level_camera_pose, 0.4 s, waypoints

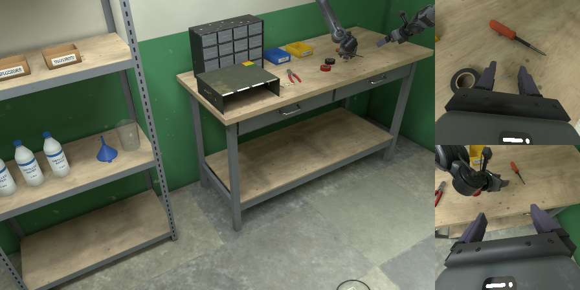R 835 671 1803, -26 61 75, 91 -11 41, 94. L 722 836 2051, 23 60 76, 93 10 -36, 48. Base. Camera 1781, -4 57 82, 100 7 0
R709668701474561575591489541094 L680709763523560576593510464048 B500500500

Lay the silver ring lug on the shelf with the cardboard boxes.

L679708763528576558578518439042
